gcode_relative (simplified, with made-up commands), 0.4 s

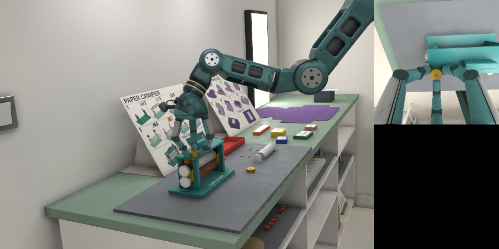R 605 36 997, -1 0 -100, -86 -52 0, 28, tips 0 -24 153, 20 11 152, -18 10 152. Base. Camera 561 1089 1277, 6 -98 -19, -100 -4 -7

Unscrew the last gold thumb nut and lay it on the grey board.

G91 G1 X1.4 Y0.5 Z0.5 A0.1 B-0.6 C-12.2 S27.6
